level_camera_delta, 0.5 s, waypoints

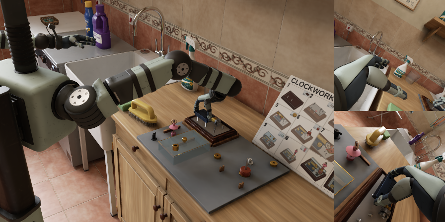R 167 677 1122, -2 100 -2, -54 1 84, 73, tips 12 -2 105, 20 84 106, 6 83 105, -9 36 47. L -341 490 1414, 93 15 -33, -33 0 -94, 81, tips 13 10 103, 18 -89 104, 3 -89 105, -11 -90 102. Base. Camera 761, 2 51 86, 100 -3 0

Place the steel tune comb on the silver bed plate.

R500509501500500501485t501527500i499487502m500487500r500500500 L501500500500500500500 B500500500
